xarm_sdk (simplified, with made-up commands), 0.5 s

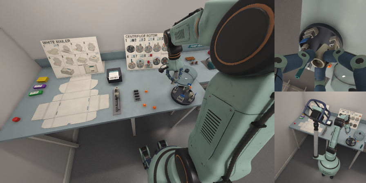R 366 -162 1057, -26 -23 -94, 91 -39 -16, 17, tips 0 -17 146, 12 7 144, -16 8 146. Base. Head -17 53. Camera 45 189 1477, 57 -18 -80, -29 -96 0
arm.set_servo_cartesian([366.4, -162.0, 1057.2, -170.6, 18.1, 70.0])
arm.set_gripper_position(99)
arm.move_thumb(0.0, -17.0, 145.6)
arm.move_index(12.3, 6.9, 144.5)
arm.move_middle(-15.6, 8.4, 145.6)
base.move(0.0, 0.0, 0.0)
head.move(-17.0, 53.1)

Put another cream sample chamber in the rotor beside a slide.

arm.set_servo_cartesian([353.5, -283.1, 1043.6, -170.9, 18.6, 38.8])
arm.set_gripper_position(10)
arm.move_thumb(-1.0, -4.5, 139.5)
arm.move_index(2.8, 1.9, 139.5)
arm.move_middle(-1.8, -4.9, 136.6)
